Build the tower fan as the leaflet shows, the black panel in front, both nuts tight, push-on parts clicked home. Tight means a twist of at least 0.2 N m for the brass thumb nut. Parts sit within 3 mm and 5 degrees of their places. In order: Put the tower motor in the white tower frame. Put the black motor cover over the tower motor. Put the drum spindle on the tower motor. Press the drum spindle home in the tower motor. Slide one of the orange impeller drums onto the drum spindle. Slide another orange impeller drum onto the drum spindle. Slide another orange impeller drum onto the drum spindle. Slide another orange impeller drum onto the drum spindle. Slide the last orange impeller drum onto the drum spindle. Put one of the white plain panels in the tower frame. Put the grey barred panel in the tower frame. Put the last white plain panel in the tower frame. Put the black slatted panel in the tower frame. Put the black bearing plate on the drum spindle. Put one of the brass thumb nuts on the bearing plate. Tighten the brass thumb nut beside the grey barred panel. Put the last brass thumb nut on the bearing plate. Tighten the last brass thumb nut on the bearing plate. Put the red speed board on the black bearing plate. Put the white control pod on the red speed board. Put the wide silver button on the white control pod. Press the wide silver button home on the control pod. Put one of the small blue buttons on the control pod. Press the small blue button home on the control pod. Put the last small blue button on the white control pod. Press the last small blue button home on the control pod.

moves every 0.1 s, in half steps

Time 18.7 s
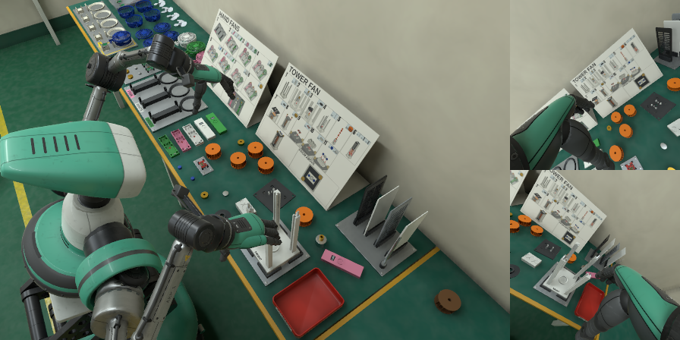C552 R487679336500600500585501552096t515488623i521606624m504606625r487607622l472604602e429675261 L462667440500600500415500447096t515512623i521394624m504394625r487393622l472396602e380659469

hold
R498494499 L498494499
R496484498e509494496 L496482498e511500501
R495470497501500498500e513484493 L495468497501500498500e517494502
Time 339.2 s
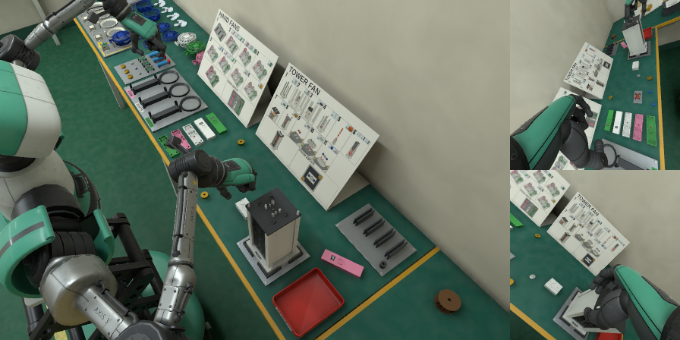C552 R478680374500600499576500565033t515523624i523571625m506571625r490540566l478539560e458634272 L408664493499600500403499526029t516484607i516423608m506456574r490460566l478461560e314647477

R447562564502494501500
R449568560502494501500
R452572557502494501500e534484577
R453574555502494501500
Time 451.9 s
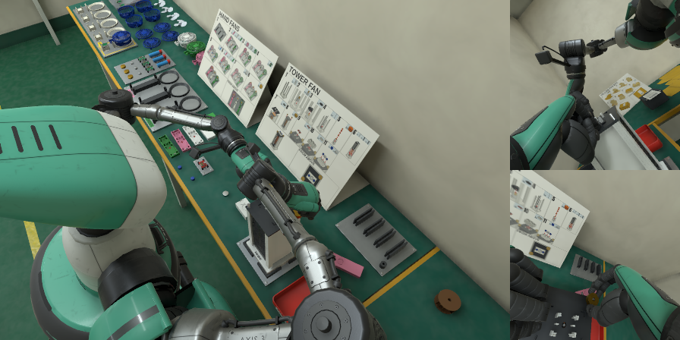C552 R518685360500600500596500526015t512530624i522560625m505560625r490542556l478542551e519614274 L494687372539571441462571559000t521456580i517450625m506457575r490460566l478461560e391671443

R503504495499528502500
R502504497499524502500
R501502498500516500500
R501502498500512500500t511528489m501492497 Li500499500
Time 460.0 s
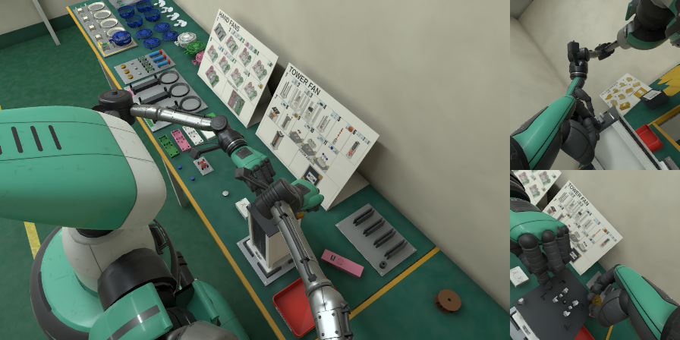C552 R516684360500600501565499576008t509532623i522547622m506564627r490543556l478542551e520622258 L494687372539570441462571559000t521456580i516448626m506457575r490460566l478461560e391671443

R503502499 Li501505498
hold
hold
Rt504527488i498489495m499471484
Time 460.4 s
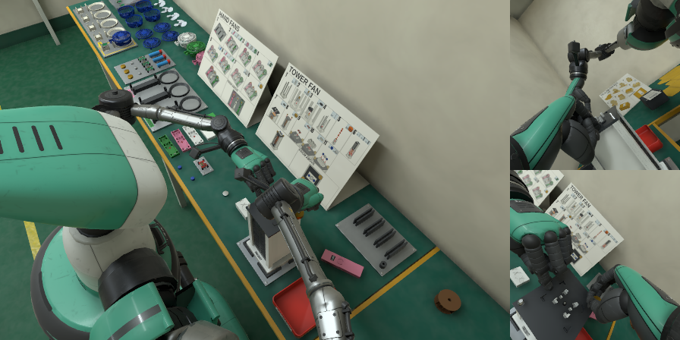C552 R517684361500600502563499578000t521548618i523555625m505558625r490543556l478542551e520623258 L494687371539570440462571559000t521456580i517448626m506457575r490460566l478461560e391671443

Rt498518491i496481492m500481491
R499500490i495480491m499482491 L504512498
R499500490t497513494i492484493m499485492r500500501l500500501
R502498494t496498500i494496497m500496496r500499502 L504510498i500506498
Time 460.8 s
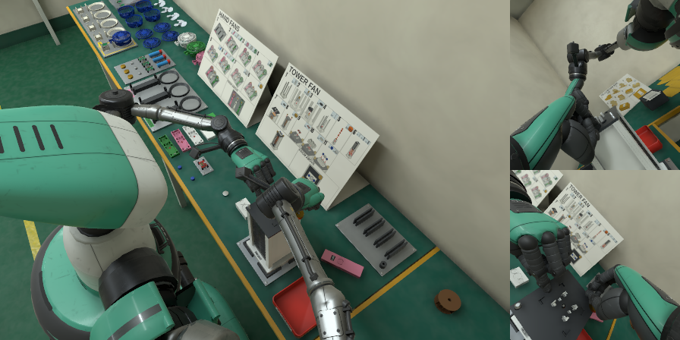C552 R517684361500600502563499578000t520550618i525554625m506557625r490543556l478542551e520623258 L494687371539570440462571559000t521456580i517447626m506457575r490460566l478461560e391671443

R502494497t495480505i499510500m500509499r500498505l501499504 Li501507497
R502492497t496474506i501514500m503513500r500498508l501498505
R502492497t495474506i500513500m501513501 Li501507497
R504498498t493477504m500506501r500499505 L501510498
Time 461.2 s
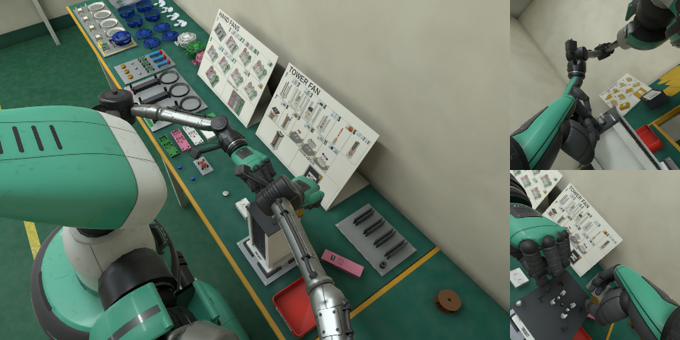C552 R517683361500600501563499577024t517529623i524568625m506569625r490541564l479540556e520622258 L494687371539570441462571559000t521456580i517451625m506457575r490460566l478461560e391671443

R504498500t496490501r500500502l500500502
Rt499499500r500500501 Li500502499
Rt501503500l500500502
Li500501499
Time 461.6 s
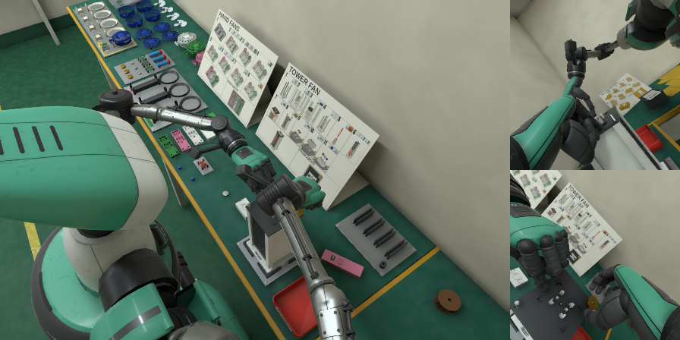C552 R517683361500600501563500577034t514522624i524570625m506571625r490540566l478540558e520622258 L494687371539571441462571560000t521456580i517452625m506457575r490460566l478461560e391671443

Rl500499501 Li500501499
Rt500501500 Li500500499
Rl501499501
Li500500499
Li500500499
Li500499500
R501500498500498500500 L501512498
R501500498500484500500 Li499499500
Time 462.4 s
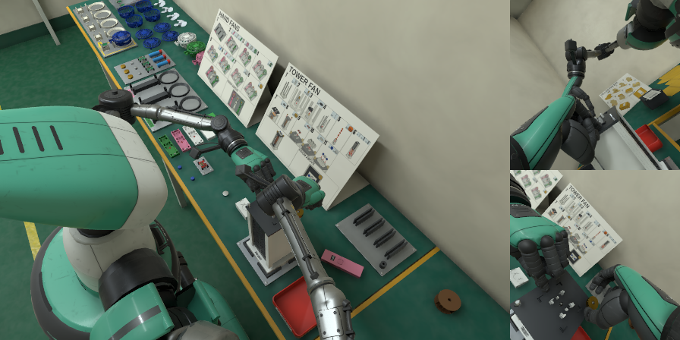C552 R517682361500600501562499579032t515523624i524570625m506571625r490540566l479539560e520622258 L494687372539571441462571560000t521456580i517450625m506457575r490460566l478461560e391671443

R502502497500470500500
R505502496500464500500
R503502495500462500500
R502502497500462500500e498514482 L502510497
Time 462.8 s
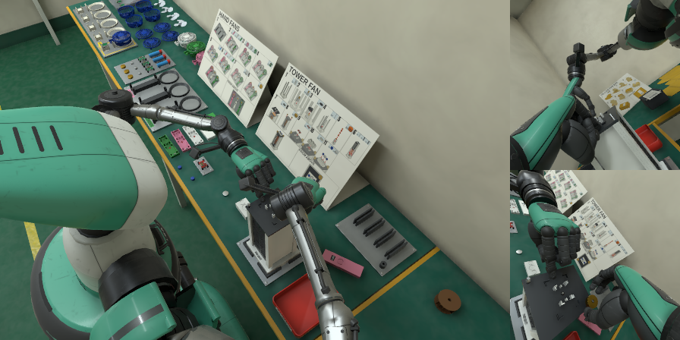C552 R517683360500600500538500592032t515523624i524570625m506571625r490540566l479539560e520626254 L494687372539571441462571560000t521456580i517450625m506457575r490460566l478461560e391671443

R504500498500462500500 Li500499500
R502500497500462500500
R503502495500462500500
R503508495500468500500
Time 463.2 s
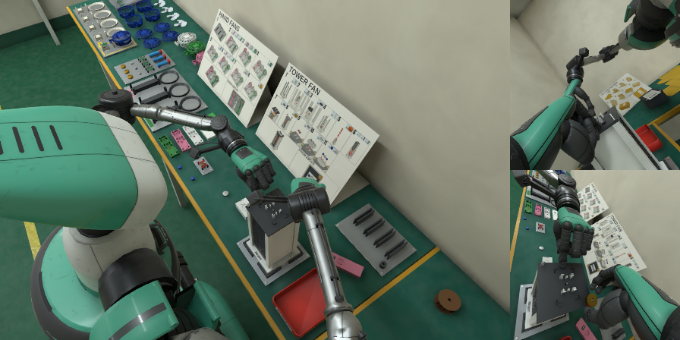C552 R517683359500600500511500599032t515523624i524570625m506571625r490540566l479539560e520629251 L494687372539571441462571560000t521456580i517450625m506457575r490460566l478461560e391671443

R504510498500478500500
R503506499500488500500
Li499499500
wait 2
Rt500505500i500496501m500495500
